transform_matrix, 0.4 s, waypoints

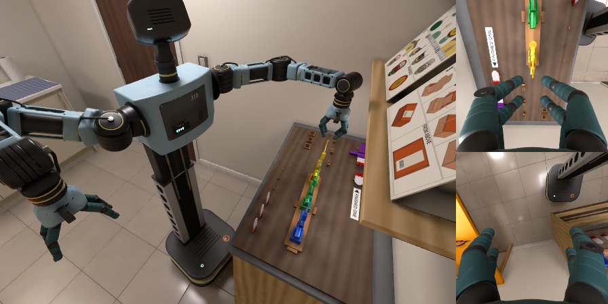R 224 -430 1269, 0 0 -100, 0 100 0, 112, tips 19 -66 131, 19 66 131, -19 66 131, -19 -66 131. L 506 433 1182, 0 0 -100, -98 -22 0, 27, tips 19 22 131, 19 -21 131, -19 -21 131, -19 22 131. Base. Camera 661 -387 1725, -51 55 -66, 76 65 -3
right matrix: -1.000 0.000 -0.002 0.224 0.000 1.000 0.001 -0.430 0.002 0.001 -1.000 1.269; gripper: 0.112; thumb: 0.019 -0.066 0.131; index: 0.019 0.066 0.131; middle: -0.019 0.066 0.131; ring: -0.019 -0.066 0.131
left matrix: 0.220 -0.975 0.001 0.506 -0.975 -0.220 -0.001 0.433 0.001 -0.001 -1.000 1.182; gripper: 0.027; thumb: 0.019 0.022 0.131; index: 0.019 -0.021 0.131; middle: -0.019 -0.021 0.131; ring: -0.019 0.022 0.131
base: 0.000 0.000 0.000

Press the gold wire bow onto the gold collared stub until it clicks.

right matrix: -1.000 0.000 -0.001 0.224 0.000 1.000 0.002 -0.430 0.001 0.002 -1.000 1.269
left matrix: 0.212 -0.977 0.000 0.505 -0.977 -0.212 -0.001 0.432 0.001 0.000 -1.000 1.159; gripper: 0.014; thumb: 0.019 0.013 0.131; index: 0.019 -0.015 0.131; middle: -0.019 -0.015 0.131; ring: -0.019 0.015 0.131
